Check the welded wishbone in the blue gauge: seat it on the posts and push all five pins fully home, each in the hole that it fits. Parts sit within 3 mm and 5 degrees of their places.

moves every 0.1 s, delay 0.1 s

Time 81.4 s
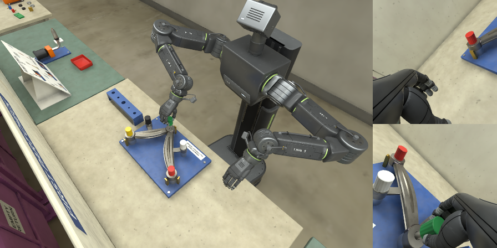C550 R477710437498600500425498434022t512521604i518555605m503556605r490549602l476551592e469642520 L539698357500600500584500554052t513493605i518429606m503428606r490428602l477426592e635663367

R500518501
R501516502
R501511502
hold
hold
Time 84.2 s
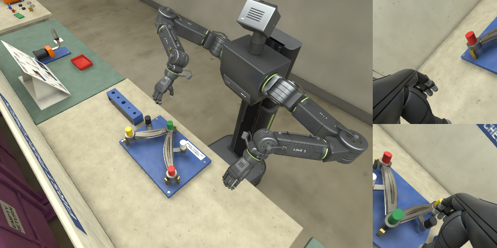C550 R473688453498600499425498434056t513505604i518573606m503574605r490574602l477574592e473635543 L539698357500600500584500554052t513493605i518429606m503428606r490428602l477426592e635663367

hold
hold
hold
hold
hold
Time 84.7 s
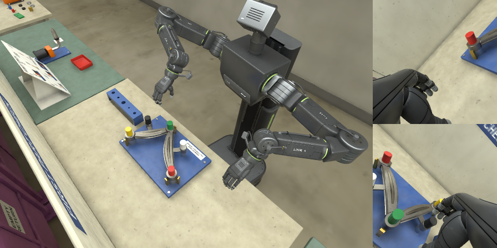C550 R473688453498600499425498434056t513505604i518573606m503574605r490574602l477574592e473635543 L539698357500600500584500554052t513493605i518429606m503428606r490428602l477426592e635663367

done
